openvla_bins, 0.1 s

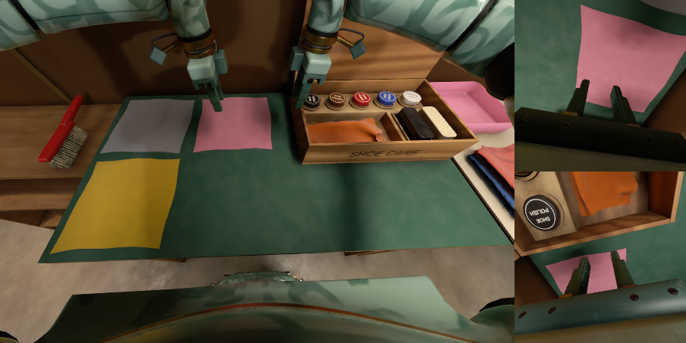R 110 -198 462, -10 51 85, 4 86 -51, 34. L -104 -187 457, 10 50 86, -4 -86 50, 35. Base. Head -3 60. Camera 1198, 0 -50 -87

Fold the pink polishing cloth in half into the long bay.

113 127 135 128 128 128 79 113 126 136 128 128 128 81 128 128 128 128 128
